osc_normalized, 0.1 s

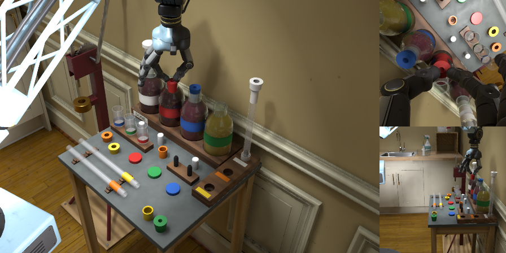R 806 15 264, -1 1 -100, -53 85 1, 10, tips 0 -17 175, 30 95 176, 0 16 177, -30 95 176. Camera -108 -548 935, 68 37 -63, 49 -87 1

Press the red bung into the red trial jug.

[0.095, 0.064, 0.031, -0.001, 0.003, 0.012, 1.00, 0.000, 0.000, 0.000, 0.000, 0.000, 0.000, 0.000, 0.000, 0.000, 0.000, 0.000, 0.000]
